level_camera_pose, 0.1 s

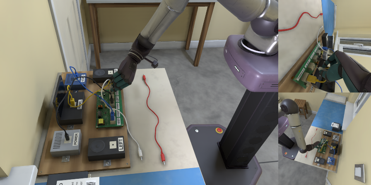R -86 568 646, -75 66 -11, 12 -3 -99, 1, tips 18 35 124, 16 57 125, 6 45 62, -10 43 56, -22 42 51. Base. Camera 656, 2 68 74, 100 -3 0
R479642412425566489512497401001t500500500i500500500m500500500r500500500l500500500 B500500500

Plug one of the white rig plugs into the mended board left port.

R479643411425565489512497401000t500510497i502490496
